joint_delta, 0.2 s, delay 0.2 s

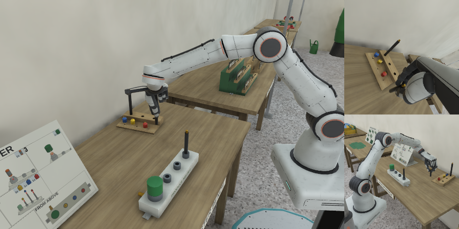R joints 9 38 77 -70 77 65, 706 -256 136, -14 -13 -98, 22 -97 10, 5, tips 21 53 176, 34 78 177, 9 81 177, -15 60 80, -31 59 72. Torso joints 475. Base. Camera 585 794 697, 3 -88 -48, -100 -4 1

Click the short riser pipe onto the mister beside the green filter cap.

R414457553492575532495t501512496i499494498m500494497r500500500l501500500 B500500500
